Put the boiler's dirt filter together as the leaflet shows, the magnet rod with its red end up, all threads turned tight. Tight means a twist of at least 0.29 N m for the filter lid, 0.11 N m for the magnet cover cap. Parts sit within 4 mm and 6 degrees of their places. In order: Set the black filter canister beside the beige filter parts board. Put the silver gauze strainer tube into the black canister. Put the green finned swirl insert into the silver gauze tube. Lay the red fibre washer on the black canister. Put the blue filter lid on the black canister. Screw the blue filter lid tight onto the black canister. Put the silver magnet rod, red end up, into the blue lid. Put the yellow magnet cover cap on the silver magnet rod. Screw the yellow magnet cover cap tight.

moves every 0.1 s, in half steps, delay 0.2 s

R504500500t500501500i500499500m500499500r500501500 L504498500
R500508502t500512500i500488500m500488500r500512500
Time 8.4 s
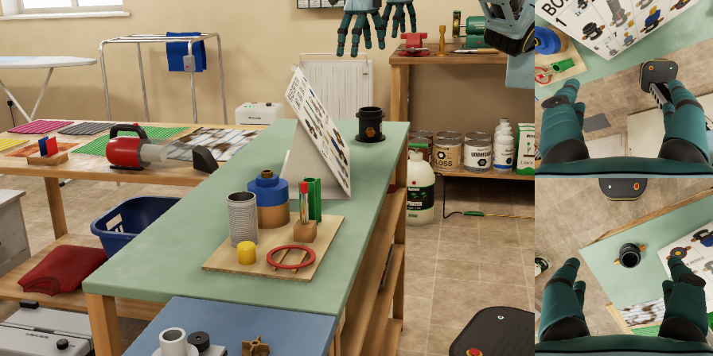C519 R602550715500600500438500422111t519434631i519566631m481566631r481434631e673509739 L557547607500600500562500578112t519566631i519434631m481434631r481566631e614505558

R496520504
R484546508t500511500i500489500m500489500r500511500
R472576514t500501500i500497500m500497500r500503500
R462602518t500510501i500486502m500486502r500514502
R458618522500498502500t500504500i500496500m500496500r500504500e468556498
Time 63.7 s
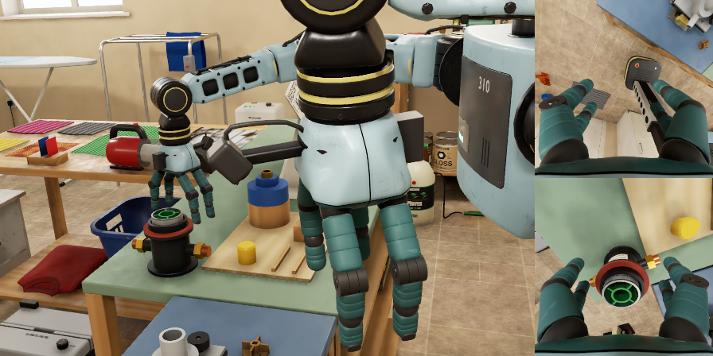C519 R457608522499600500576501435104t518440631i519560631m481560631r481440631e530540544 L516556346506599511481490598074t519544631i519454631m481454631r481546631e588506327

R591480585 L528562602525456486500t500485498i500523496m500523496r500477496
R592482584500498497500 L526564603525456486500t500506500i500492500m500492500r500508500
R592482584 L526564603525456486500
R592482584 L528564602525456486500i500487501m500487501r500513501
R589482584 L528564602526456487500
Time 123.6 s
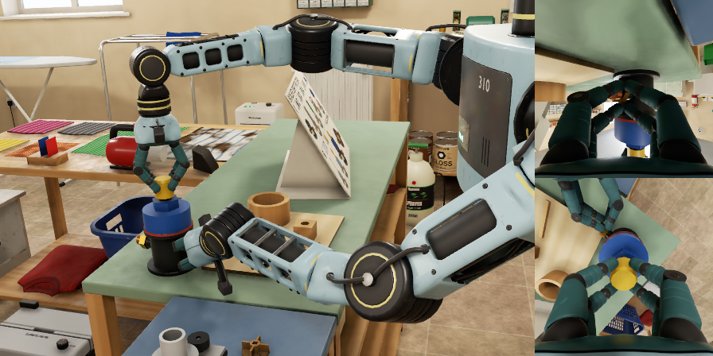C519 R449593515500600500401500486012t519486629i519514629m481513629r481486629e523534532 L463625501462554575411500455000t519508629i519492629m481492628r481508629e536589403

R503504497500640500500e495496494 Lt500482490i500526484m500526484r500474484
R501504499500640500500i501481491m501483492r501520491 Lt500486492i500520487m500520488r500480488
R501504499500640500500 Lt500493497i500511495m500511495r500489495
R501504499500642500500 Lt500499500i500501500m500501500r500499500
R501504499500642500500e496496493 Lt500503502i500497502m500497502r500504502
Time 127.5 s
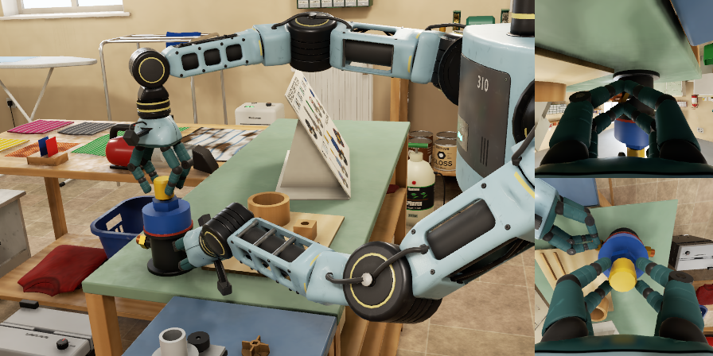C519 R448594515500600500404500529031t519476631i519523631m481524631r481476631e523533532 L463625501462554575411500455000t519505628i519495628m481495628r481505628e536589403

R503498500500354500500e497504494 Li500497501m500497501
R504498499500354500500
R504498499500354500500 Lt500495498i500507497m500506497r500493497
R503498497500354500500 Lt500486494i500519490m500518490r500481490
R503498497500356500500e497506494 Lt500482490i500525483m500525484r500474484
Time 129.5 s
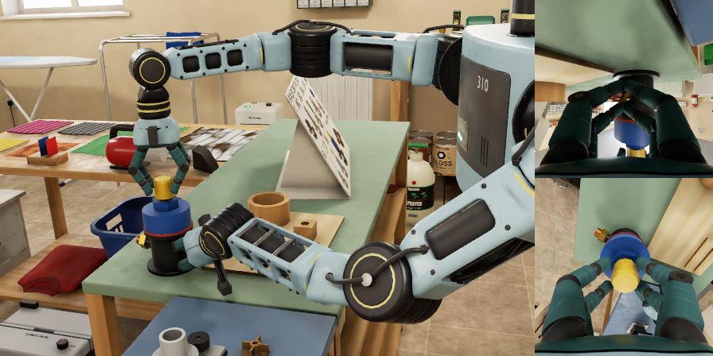C519 R448594515500600500600500504031t519476631i519523631m481524631r481476631e523537533 L463625501462554575411500455000t519508630i519493628m481493629r481507629e536589403

Lt500486493i500518490m500518490r500481490
R504498499 Lt500482489i500525483m500525483r500475483
Rt500502500i500499500m500498500r500502500 Lt500487493i500519489m500519489r500482489
Rt500509500i500492500m500491500r500509500 Lt500494497i500509495m500509495r500492495
Rt500504499i500493499m500493499r500507499 Lt500501500i500499500m500499500r500502500
Rt500505500i500496500m500495500r500504500 Lt500503501i500497501m500496501r500504501
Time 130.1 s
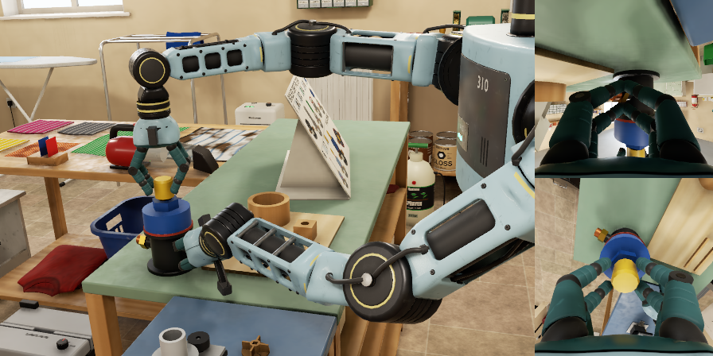C519 R448594515500600500600500503030t519476631i519523631m481524631r481476631e523537533 L463625501462554575411500455000t519505629i519495628m481494628r481505628e536589403

R503498497500502500500t500504500i500496500m500501500r500504500 Li500497501
R501498499500534500500t500503501i500497501 Lt500500501i500499500m500499500r500500501
R503498497500578500500t500504501i500497501r500504501e496496493 Lt500491496i500513494m500513494r500487494
R503498497500616500500t500502499i500496498m500494498r500504498 Lt500483491i500524486m500524486r500476486
R503498497500636500500t500508497i500487495m500484495r500512495 Lt500483490i500524485m500523486r500477485
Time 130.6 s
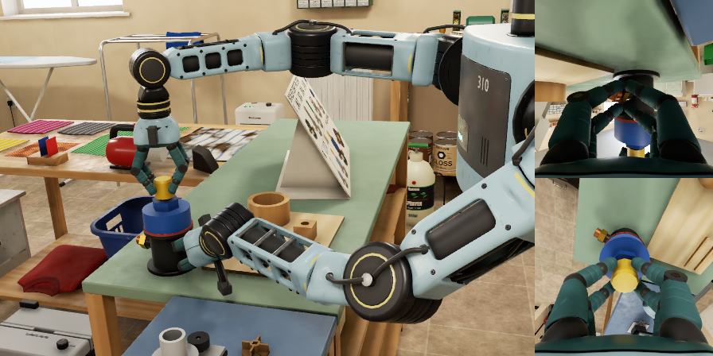C519 R448594515500600500600500499015t519485631i519517631m481520631r481484631e523537533 L463625501462554575411500455000t519508630i519492629m481491629r481508629e536589403

R503500497500642500500t500513493i500479489m500476490r500521489 Lt500491495i500514492m500513493r500486492
R503498497500646500500t500513493i500478489m500477490r500521489e496496493 Lt500497499i500504498m500504499r500496498
R501498499500646500500t499512494i500479490r500521490 Lt500503501i500497501m500496501r500504501
R501496499500646500500m500478490 Li500497501m500496501
R501496499500646500500t499509496 Lm500497501
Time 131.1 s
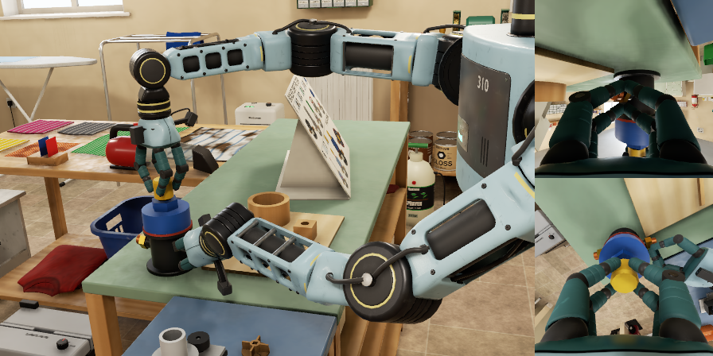C519 R448594515500600500563500422007t520489629i519513630m481516630r481486630e523536533 L463625501462554575411500455000t519506629i519495628m481494628r481506628e536589403

R501498499500648500500e493496490 Lt500496498i500506497m500506497r500493497
R503498497500648500500 Lt500487493i500518490m500518490r500481490
R503496497500648500500 Lt500482490i500524484m500525485r500474484
R504496499499646499500 Lt500488493i500518489m500518490r500481489
R504496499499646499500e498496491 Lt500495498i500508496m500509496r500491496
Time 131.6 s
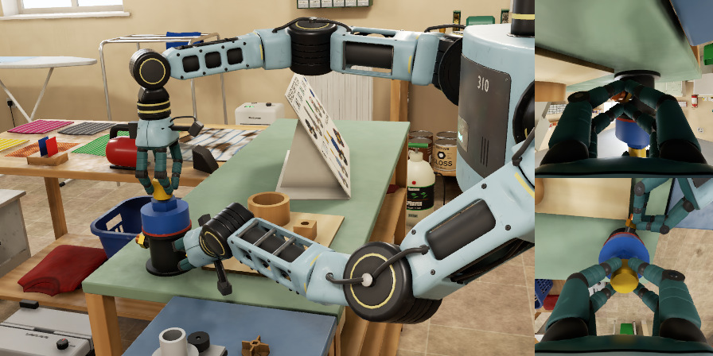C519 R448594515500600500466500406007t520490629i519513630m481516630r481486630e523535533 L463625501462554575411500455000t519506629i519495627m481494627r481506628e536589403

R504496499499646499500 Lt500501501i500498501m500499501r500501501
R504496499500648500500 Lt500503502i500496502m500497502r500503502
R504496499500648500500e498492491 Lm500497501r500503501
R504496499500648500500 Lt500501500i500499500m500499500r500500499
R503496500500646500500 Lt500491495i500512493m500512493r500487493
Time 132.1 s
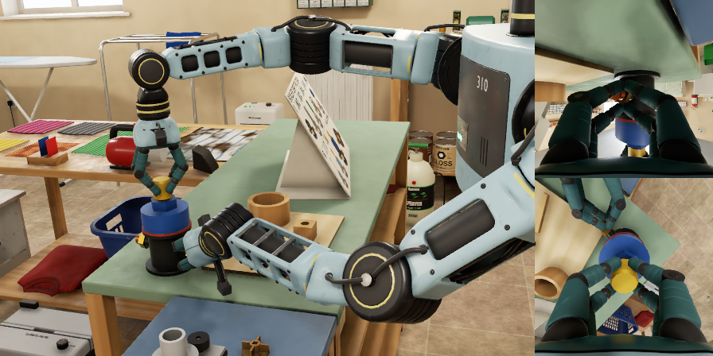C519 R448595515500600500402500480007t520490629i519513630m481516630r481486630e523534532 L463625501462554575411500455000t519507629i519493628m481493628r481507629e536589403

R503496500500646500500 Lt500483491i500523486m500523487r500477486
R504496499500646500500 Lt500483491i500523486m500523486r500477486
R506496497499646501500e499492496 Lt500491496i500514493m500514493r500486493
R506496497499646501500 Lt500498499i500504498m500504498r500496498
R506496497500646500500 Lt500503502i500497502m500496502r500503502
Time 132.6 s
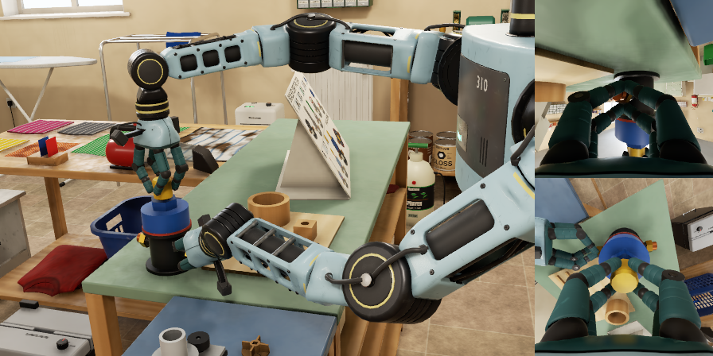C519 R448595516501600500432500574007t520490629i519513630m481516630r481486630e523533532 L463625501462554575411500455000t519505628i519495627m481495627r481505628e536589403

R504496496500648500500 Lr500503501
R504498496500648500500 Lt500502501i500497501
R504498496500648500500e499494493 Lt500495498i500507497m500507497r500493497
R504496496500644500500 Lt500487493i500519490m500518490r500481490
R504496496500614500500 Lt500482490i500526484m500525484r500475484
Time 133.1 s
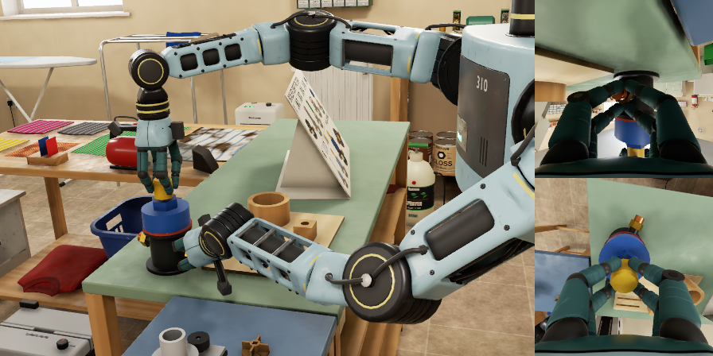C519 R448595516500600500528500596007t520490629i519513630m481516630r481486630e523532532 L463625501462554575411500455000t519508630i519492629m481492629r481508629e536590403

R504496496500570500500 Lt500488493i500519489m500518489r500482489
Lt500495497i500510495m500509495r500491495
Lt500501500i500499500m500499500r500501500
Lt500503501i500497501m500497501r500504501
Lt500502501m500497501
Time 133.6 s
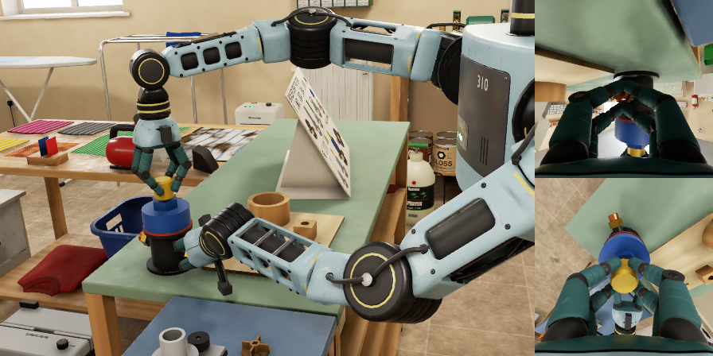C519 R448595516500600499584500555006t520490629i519513630m481516630r481486630e523531531 L463625501462554575411500455000t519505628i519495628m481494628r481505628e536589403

hold
Lt500494498i500508497m500508497r500492497
Lt500486493i500520489m500519489r500480489
Lt500482490i500526484m500525484r500474484
Lt500489494i500517490m500516491r500484491
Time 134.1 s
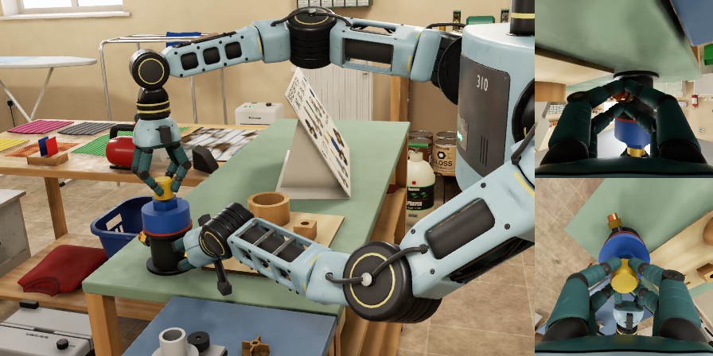C519 R448595516500600499584500554006t520490629i519513630m481516630r481486630e523531531 L463625501462554575411500455000t519506629i519493628m481494628r481506628e536589403

Lt500496498i500507496m500506497r500494497
Lt500503501i500498501m500497501r500503501
Li500498501m500497501r500503501
Lt500502501
Rt499508496i500483492m500481491r500518491 Lt500498499i500504498m500504498r500496498
Rt499499500i500494497m500491497r500508497 Lt500489495i500516492m500516492r500484492
Rt499490502i500506501m500504500r500495500 Lt500482490i500525484m500525484r500475484
Rt499487502i500511501m500508501r500491501 Lt500486492i500521487m500520488r500480488
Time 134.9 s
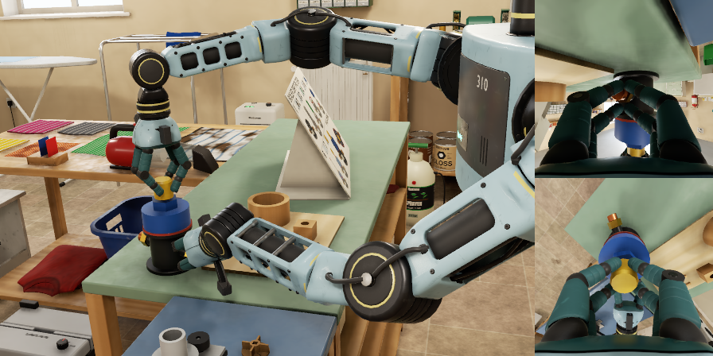C519 R448595516500600499584500554007t520490629i519513630m481516630r481486630e523531531 L463625501462554575411500455000t519508629i519493628m481492628r481507628e536589403

R504498496501476501500t499487502i500512502m500509501r500491501 Lt500494497i500511494m500511495r500489495
R504498496501432501500i500510501 Lt500501501i500501500m500501500r500499500
R503500497501392501500t500498500i500505500m500503500r500497500e499504496 Lt500504502i500497502m500496502r500504502
R503500500500366500500t500501500i500501500 Lt500503501i500497501m500497501r500503501
R503498500500358500500i500499500
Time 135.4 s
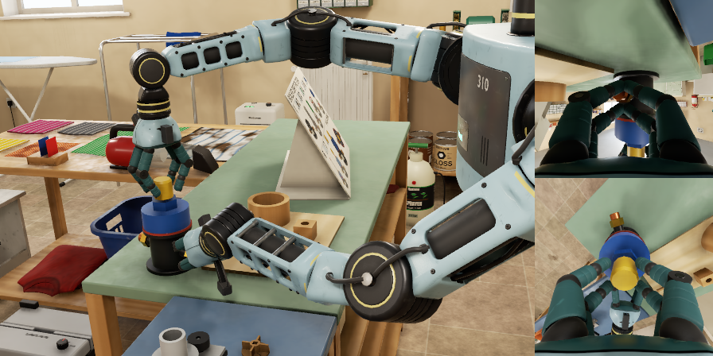C519 R448594515500600500577500564032t519475631i519524631m481524631r481477631e523531532 L463625501462554575411500455000t519506629i519494628m481494628r481506628e536589403

R504498499500354500500i500498500 Lt500492496i500510495m500510495r500490495
R504498499501354501500 Lt500484492i500522487m500522488r500478487
R503498497501354501500e496506496 Lt500482490i500525484m500525484r500475484
R503498497500354500500 Lt500490495i500516491m500515491r500484491
R503498497500354500500 Lt500497499i500507497m500506497r500494497
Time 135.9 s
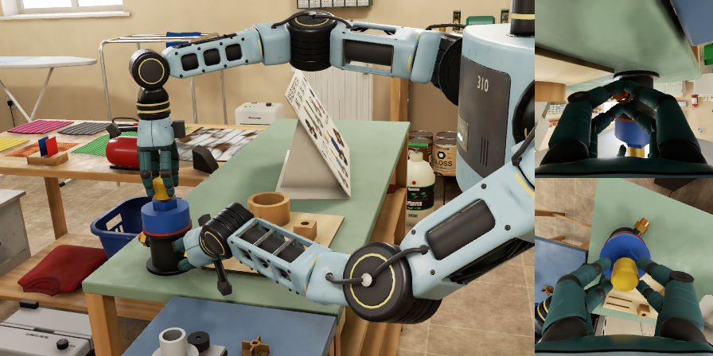C519 R448595515500600500491500600032t519476631i519524631m481524631r481476631e523533532 L463625501462554575411500455000t519505628i519494628m481494628r481506628e536589403

R503498497500354500500 Lt500503502i500497502m500496502r500503502
R504498499500354500500e499504496 Li500497501r500503501
R504498499500354500500 Lt500502501m500497501r500503501
R503498500500352500500 Lt500498498i500504498m500504498r500496498
R503498497500352500500 Lt500489494i500516491m500516491r500483491
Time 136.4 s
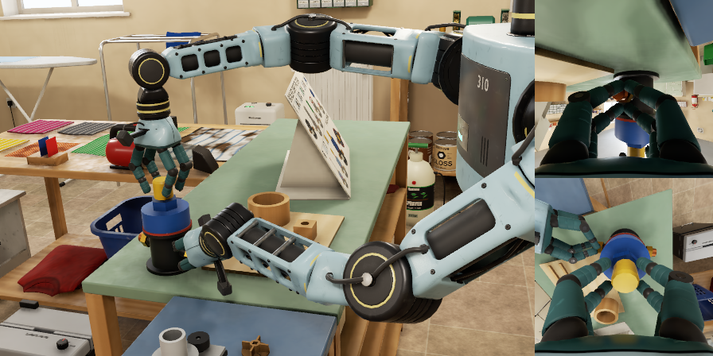C519 R448594515500600500410500544032t519476631i519524631m481524631r481476631e523534532 L463625501462554575411500455000t519508630i519493629m481492629r481507629e536589403

R503498497500354500500e497506494 Lt500482490i500526484m500526484r500474484
R503500497500354500500 Lt500486493i500521488m500520488r500479488
R503498497500354500500 Lt500493497i500511494m500511494r500489494
R503498497500354500500 Lt500500501i500502500m500501500r500499500
R503498497501354501500e497506497 Lt500503501i500497501m500496501r500503501
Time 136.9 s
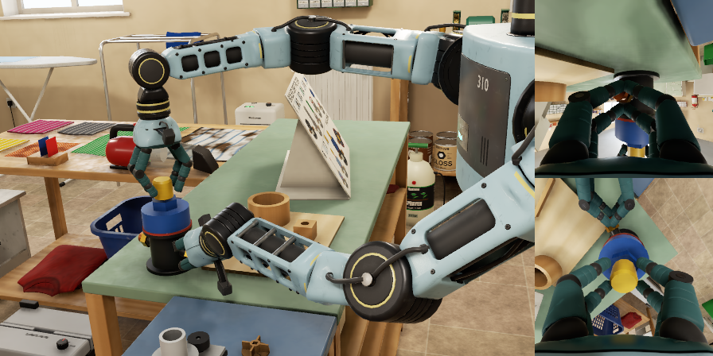C519 R448594515500600500416500446031t519476631i519524631m481524631r481476631e523535532 L463625501462554575411500455000t519505628i519495627m481495628r481505628e536589403

R504498499501354501500 Li500497501m500497501r500503501
R504498499501352501500
R504498499500352500500e499502496 Lt500493497i500510495m500510495r500490495
R503498497500354500500 Lt500485492i500522487m500521488r500478487
R503498497500354500500 Lt500482490i500525484m500525484r500475484
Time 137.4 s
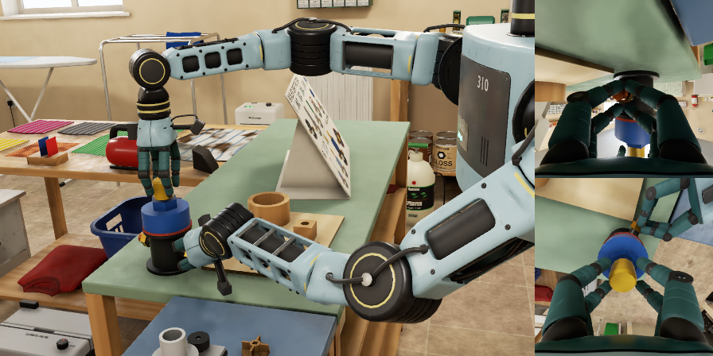C519 R448594515500600500502500400031t519476631i519524631m481524631r481476631e523536533 L463625501462554575411500455000t519508629i519492629m481492629r481508629e536589403

R503498497500354500500 Lt500489495i500516491m500516492r500484491
R503500497500354500500e496506493 Lt500496498i500507497m500506497r500494497
R503498497501354501500 Lt500503502i500497502m500496502r500503502
R503498497501378501500 Lr500504501
R503498497501420501500 Lt500502501
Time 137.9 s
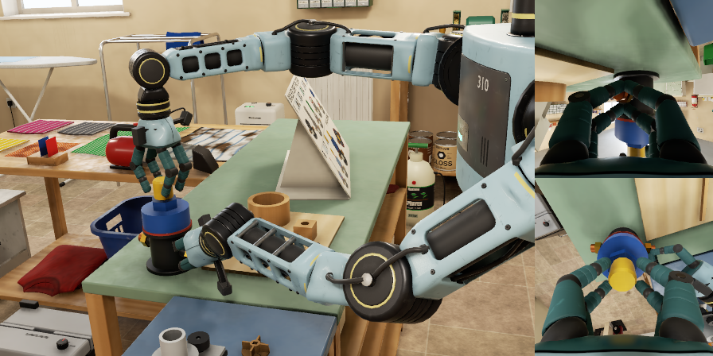C519 R448595515500600500587500450031t519476631i519524631m481524631r481476631e523537533 L463625501462554575411500455000t519506629i519495627m481494628r481505628e536589403

Lt500497498i500504498m500504498r500496498
Lt500489494i500516491m500516491r500483491
Lt500482490i500526483m500526484r500474484
Lt500486493i500521487m500521488r500479488
Lt500493497i500512494m500511495r500489495
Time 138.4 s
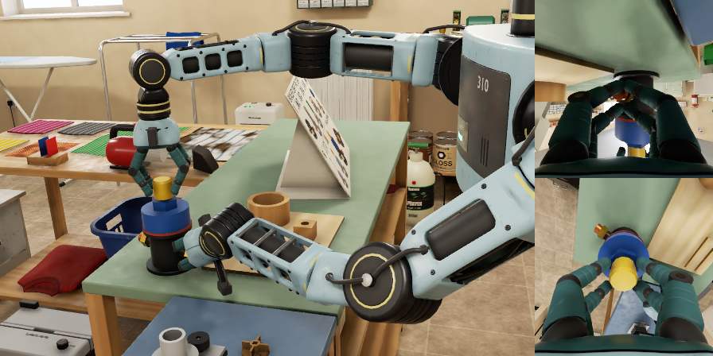C519 R448595515500600500600500503031t519476631i519524631m481524631r481476631e523537533 L463625501462554575411500455000t519506629i519494628m481494628r481506628e536589403

Rt500502500i500498500m500498500r500502500 Lt500500501i500502500m500501500r500499500
Rt500509500i500491500m500491500r500509500 Lt500503501i500497501m500497501r500503501
Rt500505498i500492498m500493498r500507498 Lm500497501r500503501
Rt500505500i500495500m500496500r500505500
R504498499500502500500t500499500i500501500m500496500r500504500 Lt500495498i500507497m500507497r500493497
R503496497500534500500 Lt500487494i500519490m500518490r500481490
R503498497500578500500i500501500m500497501r500504501e499496493 Lt500482490i500526484m500525484r500475484
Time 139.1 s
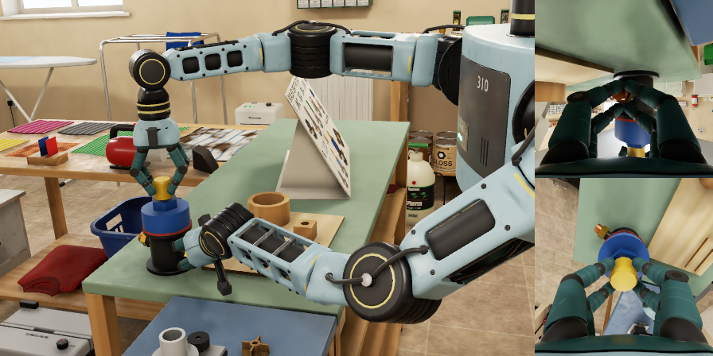C519 R448595515500600500600500503020t519481630i519518631m481518630r481482630e523537533 L463625501462554575411500455000t519508629i519492629m481492629r481508629e536589403

R503498497500616500500t500502500i500497500m500499500r500501500 Lt500488493i500519488m500518489r500482489
R504498499500636500500t500509497i500488496m500490496r500510496 Lt500494497i500510495m500509495r500491495
R504498499500642500500t500515495i500479492m500482492r500518492 Lt500501501i500500501m500499500r500501500
R504498499500646500500t500517493i500477489m500480490r500521489e500496494 Lt500503501i500497501m500497501r500504501
R506498497500646500500m500484492 Lm500497501
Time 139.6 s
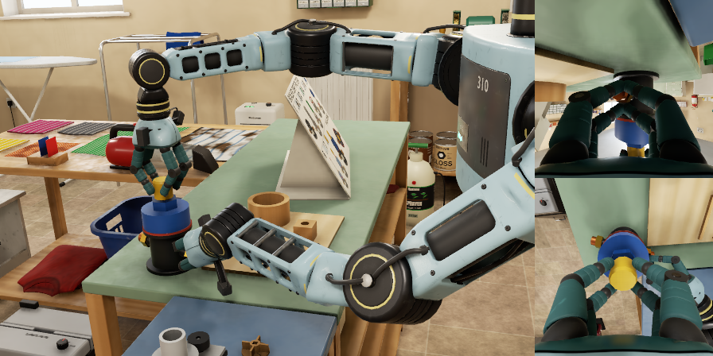C519 R448595515500600500588500453020t519481631i519517631m481514630r481486631e523536533 L463625501462554575411500455000t519505628i519494628m481494628r481505628e536590403

R504496496500646500500t499514494i500479490
R504496496500646500500r500518491e498498491 Lt500495498i500507497m500507497r500493497
R504496496500646500500 Lt500487494i500519490m500519490r500481490
R504496496500648500500 Lt500482490i500526483m500526484r500474484
R504498496500648500500e498496491 Lt500488493i500520488m500518489r500481489
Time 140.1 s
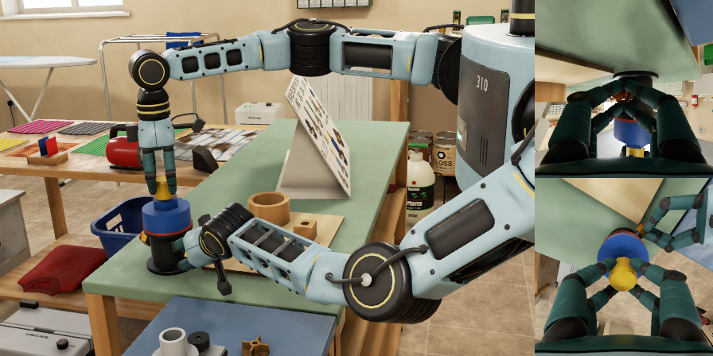C519 R448595515500600501506501400015t519483630i519515630m481510629r481489629e523536533 L463625501462554575411500455000t519507629i519492629m481492628r481508629e536589403

R503498497499648501500 Lt500495498i500510495m500509496r500491496
R503498497499646501500 Lt500502501i500501500m500499501r500500501
R504498496500646500500e499496493 Lt500503501i500498501m500496501r500503501
R504498496499646499500 Lt500503501i500498501m500497501
R504498496500646500500
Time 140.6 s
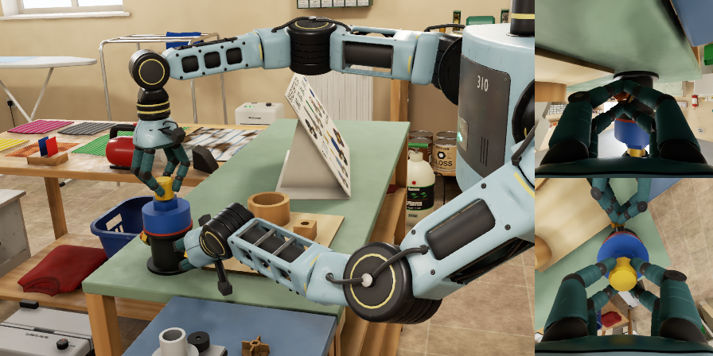C519 R448595516500600500418500443015t519483630i519515630m481510629r481489629e523535532 L463625501462554575411500455000t519506629i519494628m481494628r481506628e536589403

R504498496500646500500e500496494 Lt500495498i500507497m500507497r500493497
R504498496500646500500 Lt500486494i500519490m500519490r500481490
R504498496500648500500 Lt500482490i500526484m500525484r500475484
R504498496499648501500e496494496 Lt500488493i500520488m500519489r500482489
R504498496500648500500 Lt500486492i500523486m500521487r500479487
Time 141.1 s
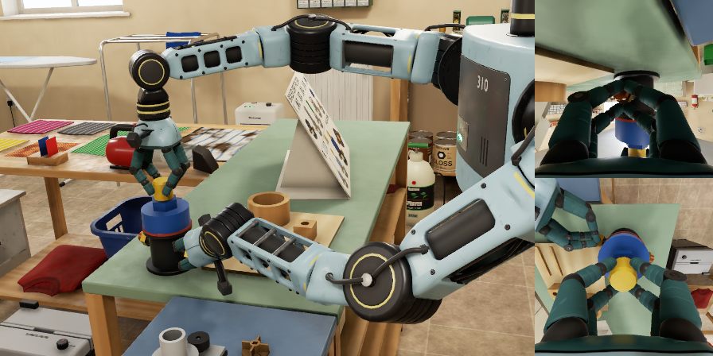C519 R448595516500600500409500541015t519483630i519515630m481510629r481489629e523534532 L463625501462554575411500455000t519505629i519494628m481494628r481506628e536589403

R503496497500646500500 Lt500484491i500525484m500524485r500477485
R503496497500646500500
R502496496500646500500e500494492 Li500526484r500476485
R504496496499646501500 Lt500483491
R504496496500646500500 Lm500524485
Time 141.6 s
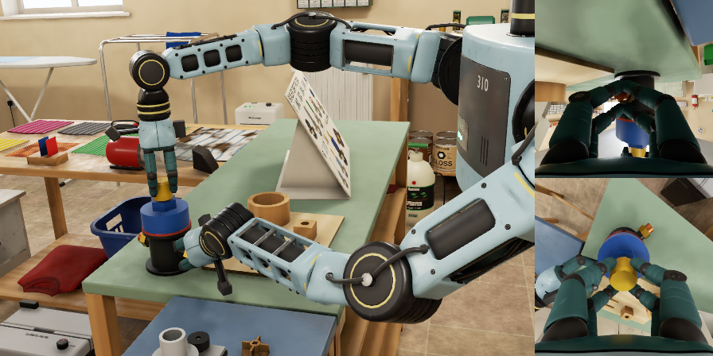C519 R448595516500600500487500599015t519484630i519516630m481510629r481489629e523533532 L463625501462554575411500455000t519504628i519494628m481495628r481505628e536589403

R503496497500646500500 Li500526484
R503496497500614500500 Lm500525485
R504496499500570500500 Lt500482491i500527484r500475485
hold
Rt499513495m500486493r500516492 Li500527483
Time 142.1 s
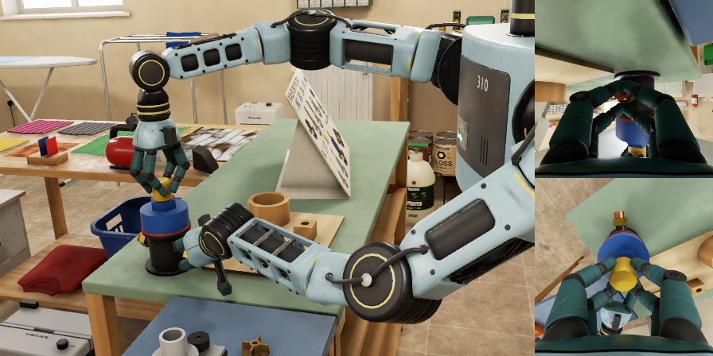C519 R448595515500600500576500565015t519483630i519515630m481510629r481489629e523532532 L463625501462554575411500455000t519504629i519495629m481495628r481505628e536589403

Rt499509497i501485494m501492497r501510496
Li500527483
Rt500506498i500490496m500495498r500507497 Lt500488494i500519490m500517491r500483491
Rt500502499i500497499m500498499r500502499 Lt500492497i500512495m500510496r500490496
Rt500499500i500501500m500501500r500499500 Lt500491496i500515493m500513494r500488494
Rt500497500i500503500m500503500r500497500 Lt500488495i500518491m500516492r500484492
R503496497500488500500t500495500i500506500m500508500r500493500e496498490 Lt500487493i500520489m500518490r500482490
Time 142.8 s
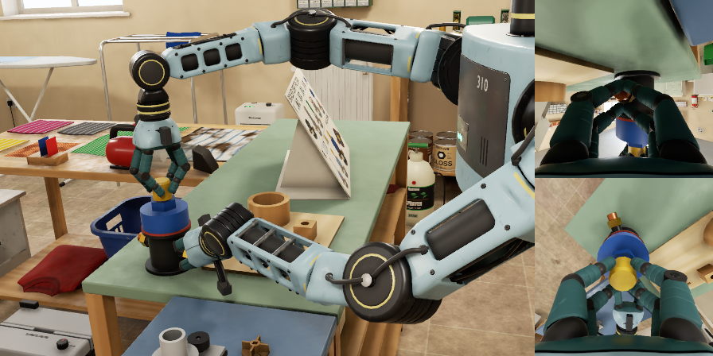C519 R448595515500600500584500554018t519481630i519517630m481511629r481487630e523532532 L463625501462554575411500455000t519505630i519494630m481494630r481505630e536589403

R503496497500448500500t499494500i500507500m500512501r500490500
R501498499500406500500t499494500r500489500 Lm500518490
R503498497500376500500t499498501i500503501r500493501
R504500499501364501500t500501501m500503501r500497501e496508498
R503498497500360503500r500500501
R501498499500358503500
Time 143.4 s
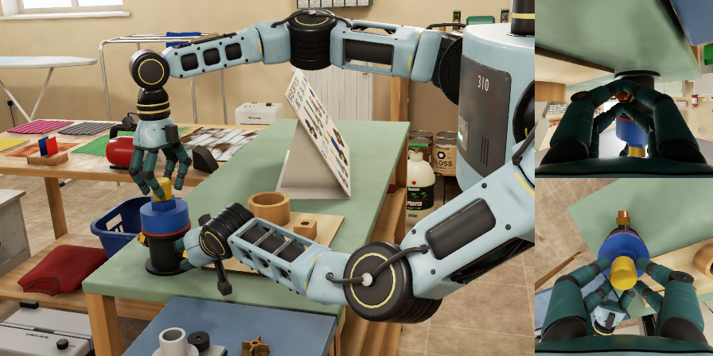C519 R448595515501600500556500583033t519474631i519524631m481523630r481476630e523532531 L463625501462554575411500455000t519504630i519494630m481494629r481505629e536589403

R501498499500358500500e499506493
R503498500500358500500
R504498499500358500500
R503498497500358500500
R503500497500358500500e496508493
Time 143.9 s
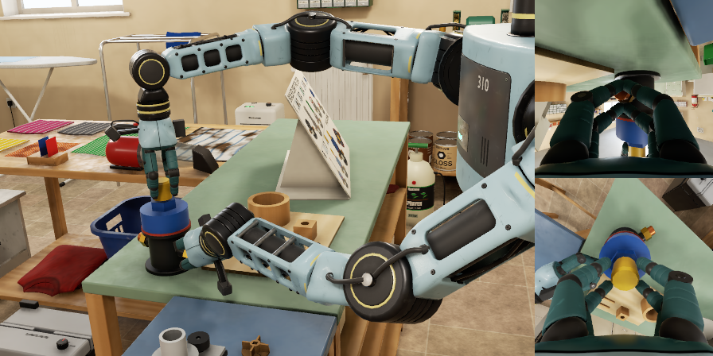C519 R448595515500600500461500592031t519476631i519524631m481524631r481476631e523533532 L463625501462554575411500455000t519504630i519494630m481495629r481505629e536589403

R501500499500358500500
R503498497500358500500
R504498499501358501500
R504498499501358501500e499504499
R504498499500358500500
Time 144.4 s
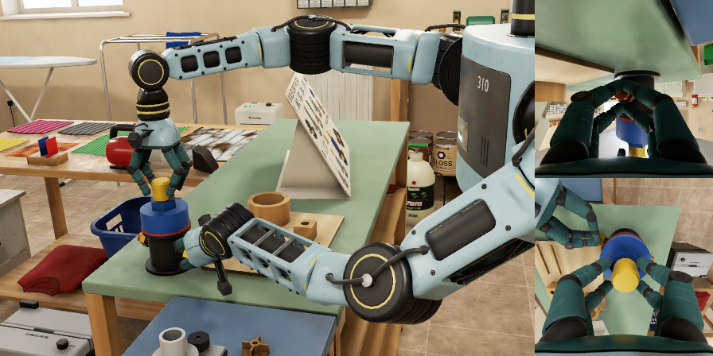C519 R448595515501600500402501518031t519476631i519524631m481524631r481476631e523534532 L463625501462554575411500455000t519504630i519494630m481494629r481505629e536590403

R501498499500358500500
R501498499500358500500e495504491
R503498497500358500500
R503498497501358501500
R503498497501358501500
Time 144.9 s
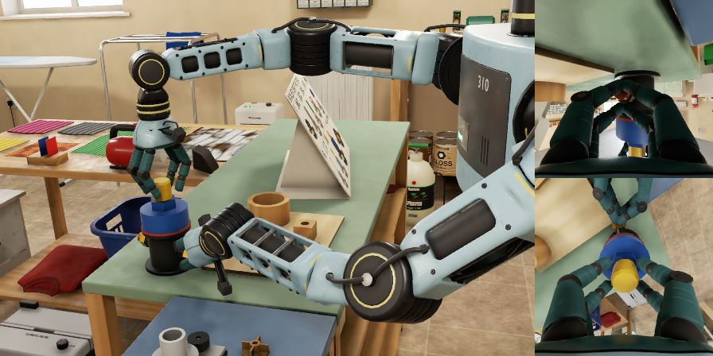C519 R448595516500600500431500427031t519476631i519524631m481524631r481476631e523535532 L463625501462554575411500455000t519504630i519494630m481495629r481505629e536589403

R503498497500358500500e496506493
R504498499500358500500
R503498497500358500500
R503500497501358501500e500502497
R501500499501358501500
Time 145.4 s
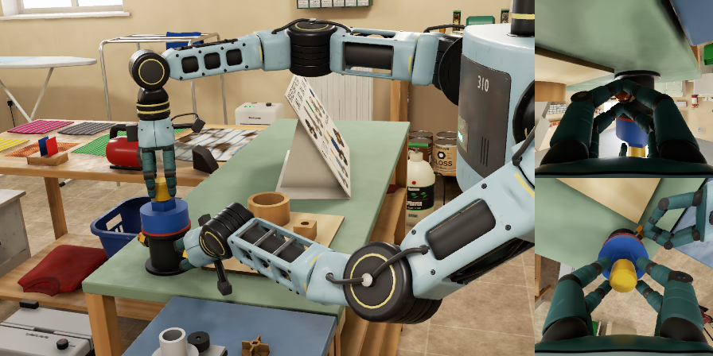C519 R448595515500600500523500403031t519476631i519524631m481524631r481476631e523536532 L463625501462554575411500455000t519504630i519494630m481494629r481505629e536589403

R501498499501358501500
R504498499500370500500
R503498497500410500500
hold
hold
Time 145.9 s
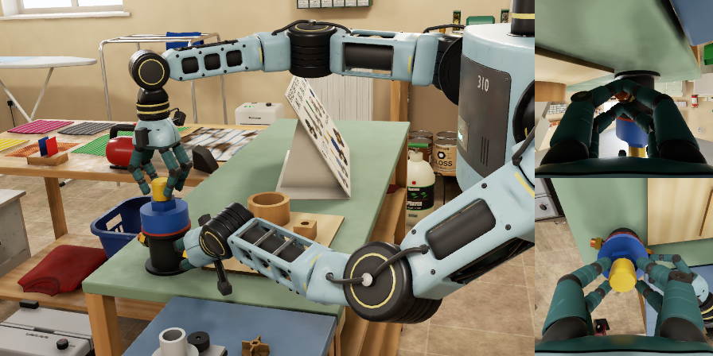C519 R448595516500600500594500465031t519476631i519524631m481524631r481476631e523537533 L463625501462554575411500455000t519504630i519494630m481494629r481505629e536589403

hold
hold
Rt500503500i500497500m500498500r500503500
Rt500506500i500489500m500489500r500511500
hold
R504498499500506500500t500506500i500494500m500495500r500506500
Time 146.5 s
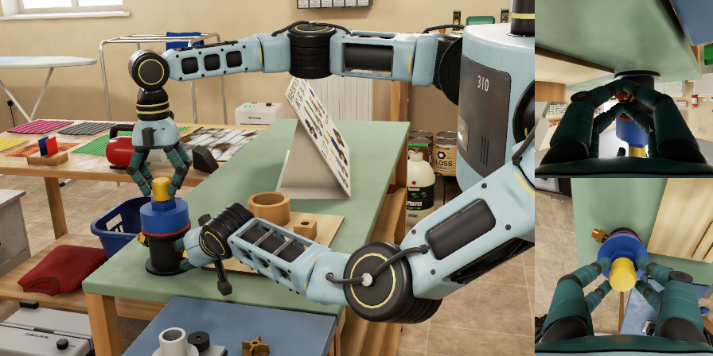C519 R448595515500600500599500485030t519477631i519524631m481524631r481476631e523537533 L463625501462554575411500455000t519504630i519494630m481494629r481505629e536589403

R504498499500544500500t500506500i500496500m500496500r500501500
R504498499500588500500t500506497i500491496m500492497r500510496e497494494
R504500499500622500500t500510496i500484493m500484494r500518493
R504498499500638500500t500512494i500481491m500482491r500521490 Lt500486493i500522488m500520489r500481489
R504498499500642500500t500513495i500480491m500481491r500522490 Lt500487494i500520489m500518490r500482490
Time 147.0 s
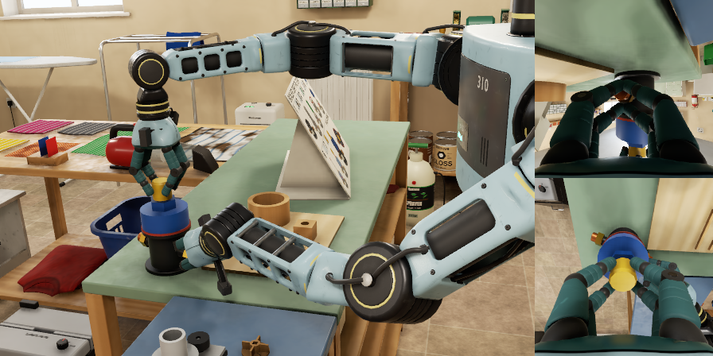C519 R448595516500600500594500467015t519483632i519515631m481515631r481483632e523537533 L463625501462554575411500455000t519504630i519494630m481494629r481505629e536589403

R504496499500644500500t499514494i500478489m500479489r500524488e496496493 Lt500487493
R504496499500644500500r500524488 Li500522488m500519489r500481489
R503496497500644500500 Li500520489m500518490r500482490
R506496497500644500500 Lt500485492i500523487m500521488r500479488
R506496497499646499500e495496491 Lt500483490i500526484m500524485r500477485
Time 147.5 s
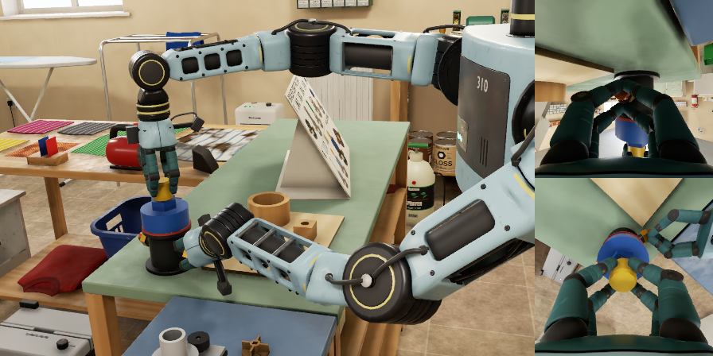C519 R448595516500600500525500403011t519485630i519513630m481513630r481485631e523536533 L463625501462554575411500455000t519504630i519494630m481495629r481505629e536590403

R506496497499646499500 Lt500482489i500528481m500526483r500474483
R504496496499646499500
R504496496500644500500
R504496496500644500500e495498491
R504496496500644500500
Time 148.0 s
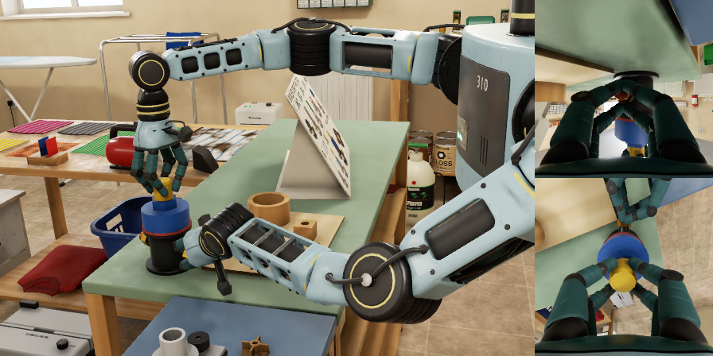C519 R448595516500600500431500428011t519485630i519513630m481513630r481486631e523535532 L463625501462554575411500455000t519504630i519494630m481495629r481505629e536589403

R504496496500644500500e495492488
R504496496500644500500
R504496496499644501500
R504496496499646501500
R504496496499638501500e495498494
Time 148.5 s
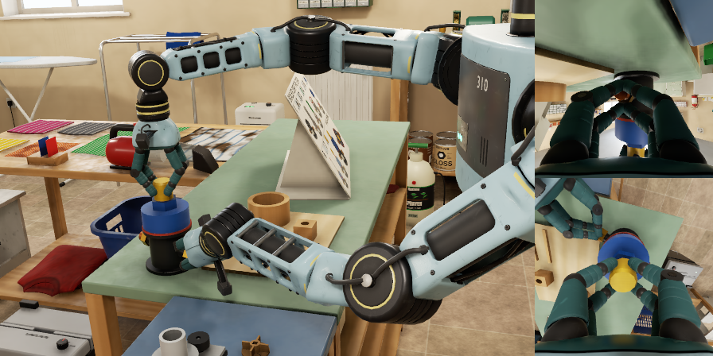C519 R448595516500600501402500520011t519485630i519513630m481513630r481486631e523534532 L463625501462554575411500455000t519504630i519494630m481495629r481505629e536590403

R504496496499600499500
R504496496499556499500
hold
Rm500477488r500522489
hold
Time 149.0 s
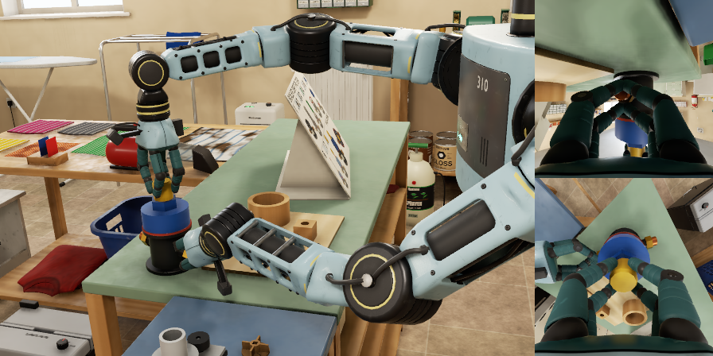C519 R448595516501600500447500585011t519485630i519513630m481514630r481487631e523534532 L463625501462554575411500455000t519504630i519494630m481495629r481505629e536590403

hold
R502496496500522500500
R503496494500542500500
R503496494499540501500
R504496496499526501500
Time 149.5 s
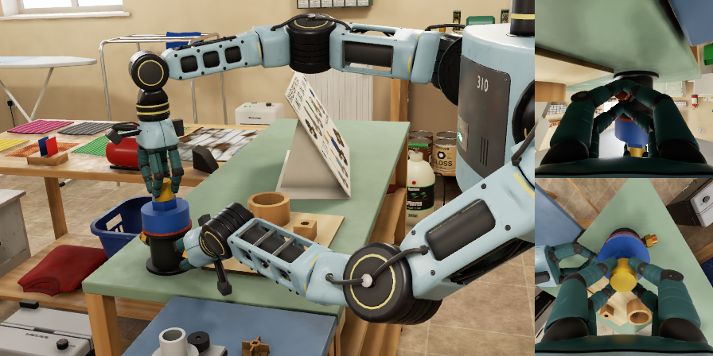C519 R448595516501600500452500587011t519485630i519513630m481514630r481486631e523534532 L463625501462554575411500455000t519504630i519494630m481495629r481505629e536590403

Rm500479489
hold
R502496496 Lt500483490i500526483m500524484r500476484
Lt500487493i500521488m500519489r500481489
R502496496500496500500 Lt500491495i500516492m500513493r500487493
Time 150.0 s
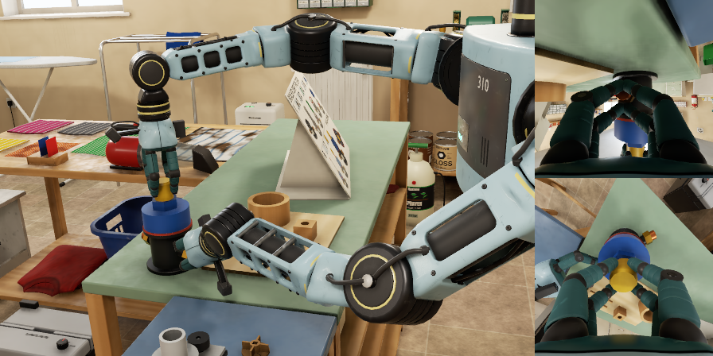C519 R448595516500600500468500595010t519485630i519512630m481513630r481487630e523534532 L463625501462554575411500455000t519504630i519494630m481495629r481505629e536590403

R502496496500490500500 Lt500491496i500515493m500512494r500488494
R502496496501488501500t500511496i500482491m500481492r500519491 Li500516492m500514493r500486493
Rt500503498i500493496m500493496r500508496 Lt499489495i500517491m500515492r500485492
Rt499494501i500506500m500506500r500494500 L503498497i500519490m500516491r500484491
Rt499490501i500511501m500510501r500489501 L502496493t499488494i500520489m500518490r500483490
R503490494t499490501i500512501m500510501r500488501 L505490482t500487493i500521488r500481489
